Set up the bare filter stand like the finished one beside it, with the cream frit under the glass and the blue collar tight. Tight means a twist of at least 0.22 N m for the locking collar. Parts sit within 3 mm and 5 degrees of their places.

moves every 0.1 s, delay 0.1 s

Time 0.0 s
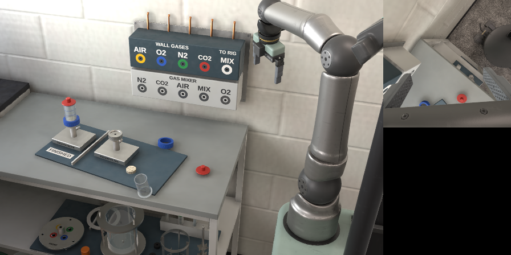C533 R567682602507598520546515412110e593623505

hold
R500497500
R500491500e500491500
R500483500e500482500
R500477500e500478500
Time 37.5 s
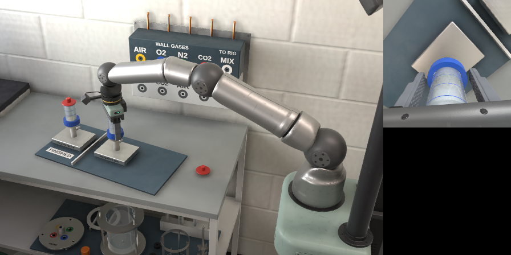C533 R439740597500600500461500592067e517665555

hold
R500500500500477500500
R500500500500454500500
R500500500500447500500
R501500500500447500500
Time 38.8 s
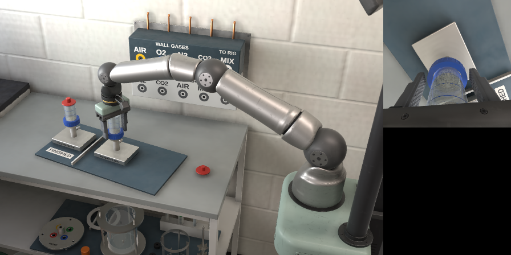C533 R439740597500600500448500415067e520664562

R500500500500447500500
R500500500500446500500
R500500501500446500500
R500501500500447500500
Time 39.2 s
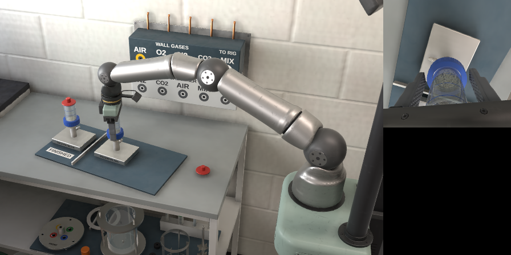C533 R439740598500600500528500404067e522665565

R500501500500447500500
R500500500500447500500
R500499500501447500500e504502508
R500500500501447500500
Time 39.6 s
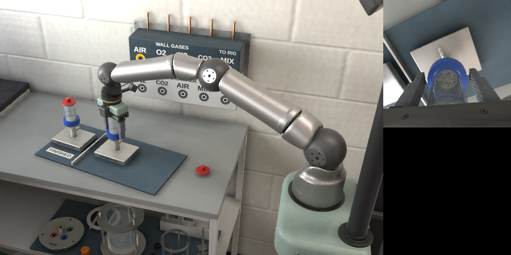C533 R439740597500600500589500454067e523667568

R501500500500446500500
R500501500500446500500
R500500500500447500500
R499500500500451500500
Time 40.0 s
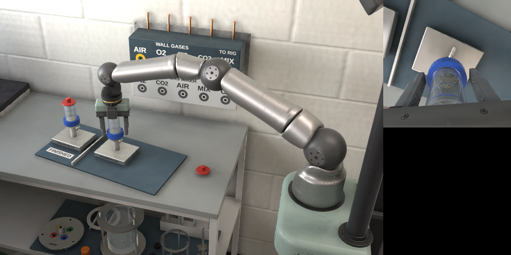C533 R439740598500600500594500534067e524668570

R499500500500469500500
R500500500
R501500500500499500500
R501500500500500500479
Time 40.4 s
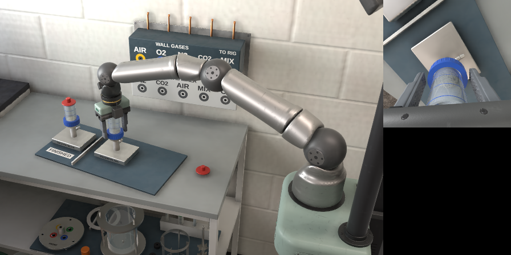C533 R439740597500600500581500558067e524668571

hold
hold
hold
R500500501500504500500
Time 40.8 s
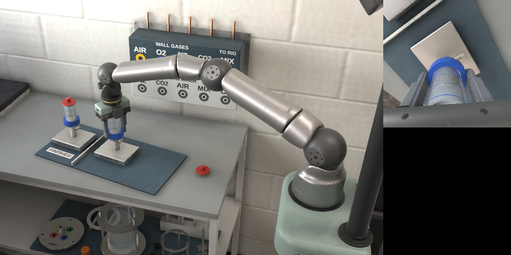C533 R439740597500600500582500558057e524668571

R500500501500523500500
R500500500500544500500
R500500500500553500500
R500500500500554500500
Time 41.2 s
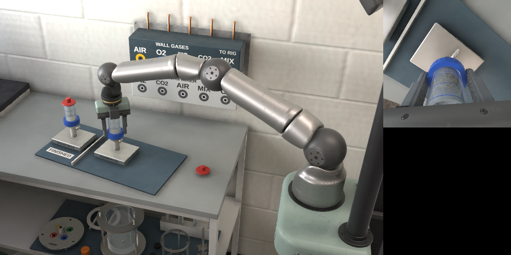C533 R439740597500600500600500496057e523667569

R500500501500555500500
R500500501500555500500
R500500501500554500500
R500500501500554500500e499498497
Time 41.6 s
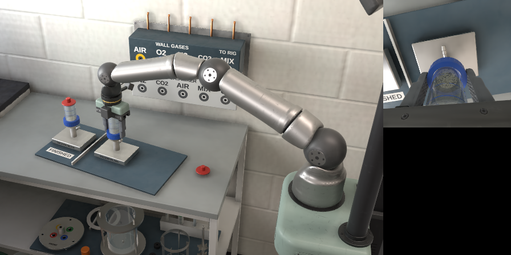C533 R439740597500600500572500430057e522666566

R500500500500555500500
R501500500500554500500
R501500500500554499500
R501500500500555499500
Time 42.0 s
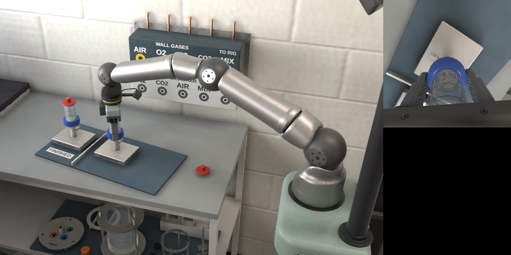C533 R439740597500600500497500400057e521665564

R501500500500555500500
R501500500500554500500
R501500500500554500500
R500500500500554500500
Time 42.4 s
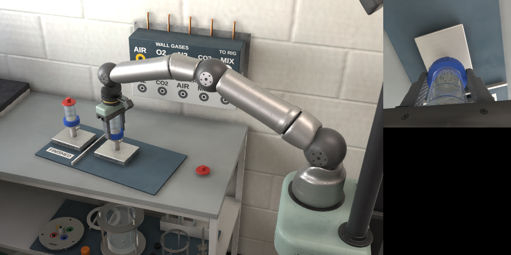C533 R439740598500600500423500436057e520664561

R500500500500554500500
R500500500500555500500
R500500500500554500500
R500500500500554500500
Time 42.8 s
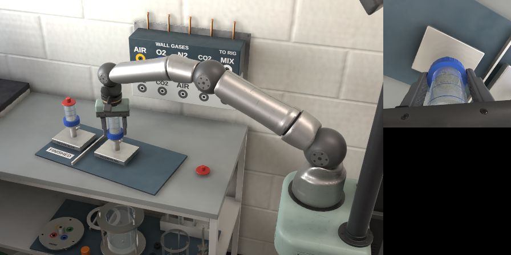C533 R439740598500600500401500513057e518664558

R500500500500555500500e498501497
R500500500500554500500
R500500500500550500500
R500500500500542500510
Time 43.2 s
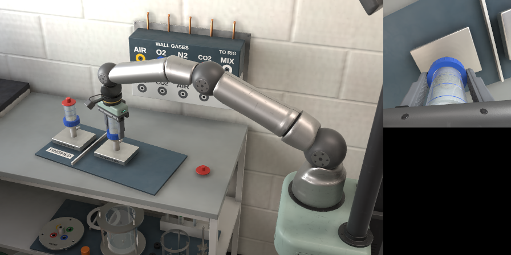C533 R439740598500600500441500581057e517664556

R500500500500525500500
hold
R500500500500501500500
R500500500500496500500
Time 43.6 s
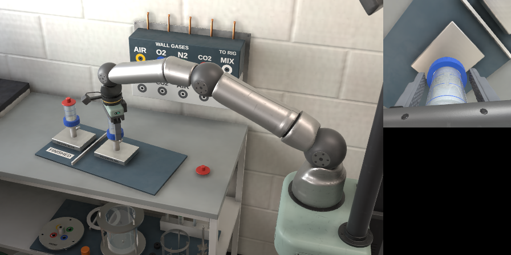C533 R439740598500600500461500592067e517664555

R500500500500477500500
R500500500500456500500
R500500500500447500500
R500500500500446500500
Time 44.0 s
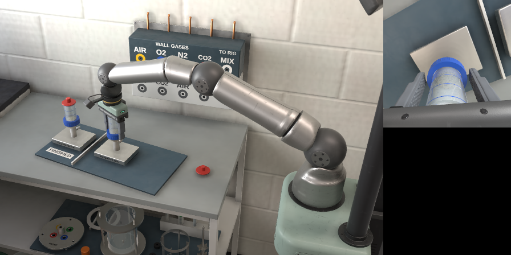C533 R439740598500600500413500549067e518664557

R500500500500445500500
R500500500500446500500
R500500500500446500500
R500500500500445500500
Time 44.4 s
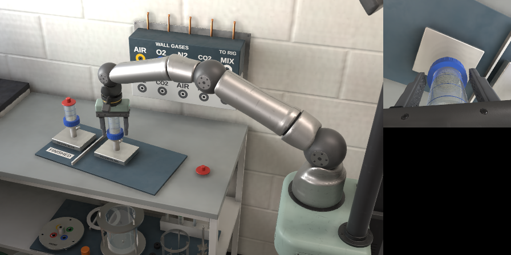C533 R439740597500600500405500468067e519664559

R500500500500445500500
R500500500500446500500
R500500500500446500500
R500500501500446500500
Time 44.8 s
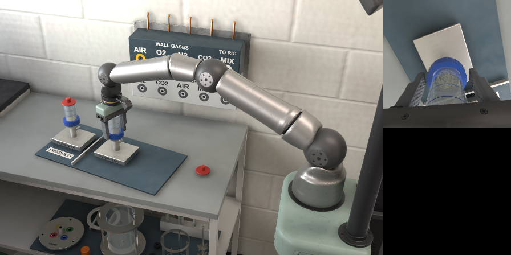C533 R439740597500600500451500413067e520665562

R500500500500446500500
R500501500501446500500
R501501500501446500500
R500500500500445500500e504503509
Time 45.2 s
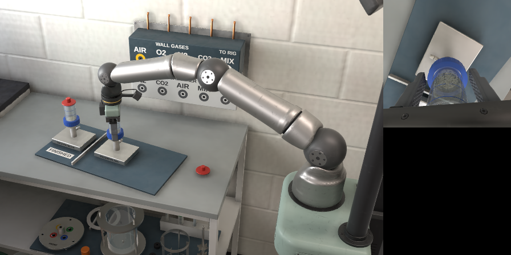C533 R439740598500600500532500405067e522665565

R500500500500445499500
R500500501500446500500
R500500499500446500500
R501500500500446500500
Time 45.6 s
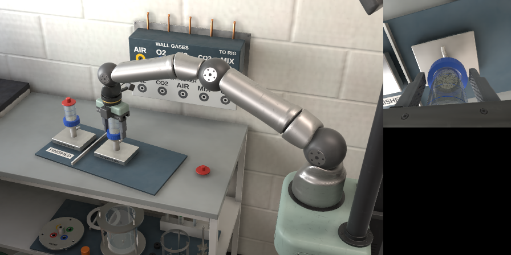C533 R439740598500600500592500460067e523667568

R500500500500445500500
R500500500500445500500
R500500500500446500500
R499500500500450500500
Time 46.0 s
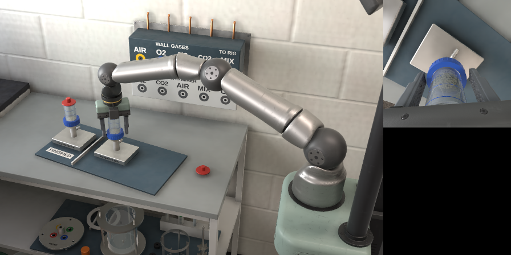C533 R439740597500600500587500550067e524668570

R499500500500469500500
R500500500500489500500
hold
R500500500500500500479
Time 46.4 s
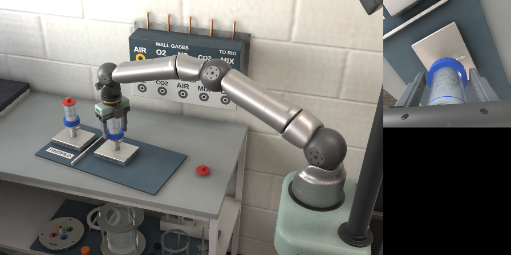C533 R439740598500600500576500565067e524669571

hold
hold
hold
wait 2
R500500500500524500500
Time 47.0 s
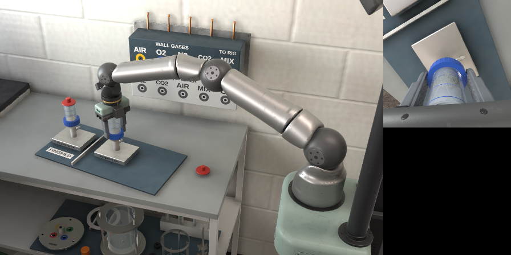C533 R439740598500600500579500561057e524669571

R500500500500547500500
R500500500500553500500e500498498
R500500500500554500500
R500500500500554500500
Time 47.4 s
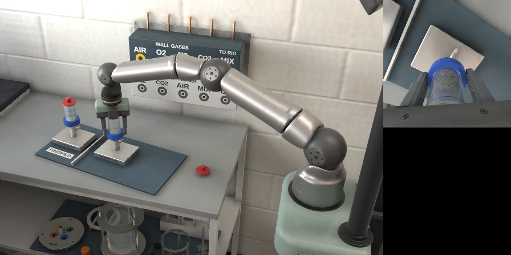C533 R439740598500600500600500495057e523668569

R500500500500554500500
R500500500500554500500
R500500500500554500500
R500500500500554500500
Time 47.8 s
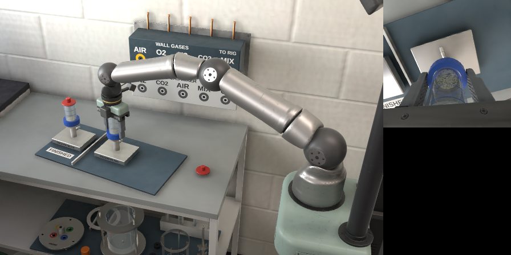C533 R439740598500600500564500423057e522666567

R500500500500554500500
R500500500500554500500
R500500500500554500500
R500500500500554500500
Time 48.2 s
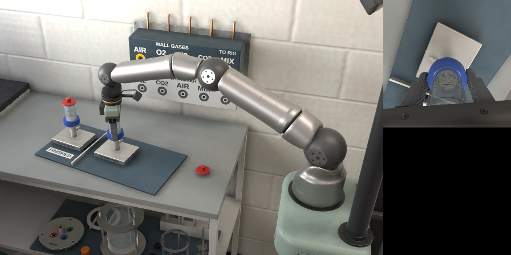C533 R439740597500600500476500403057e521665564

R500500500500554499500
R500500500500554499500
R500500500500554500500
R500500500500554500500
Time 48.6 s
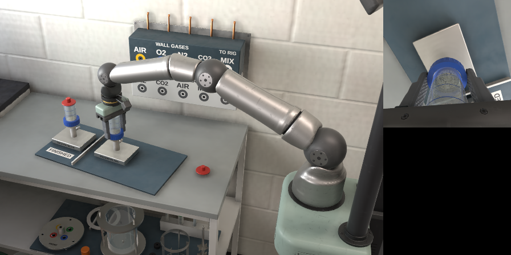C533 R439740597500600500417500444057e519664560

R500500500500554500500e498500497
R500500500500554500500
R500500501500552500500
R500500501500539500500
